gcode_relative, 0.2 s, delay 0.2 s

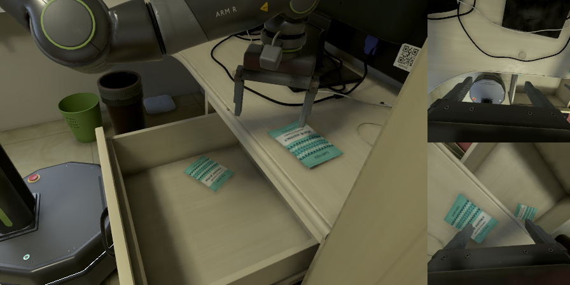R 571 -479 283, 0 0 -100, -77 64 0, 110. L 605 -109 463, 0 0 -100, 0 -100 0, 110. Camera 300 -834 574, 31 70 -64, 92 -39 1

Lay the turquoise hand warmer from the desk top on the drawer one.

T1 G91 G1 X1.7 Y-0.4 Z-15.0
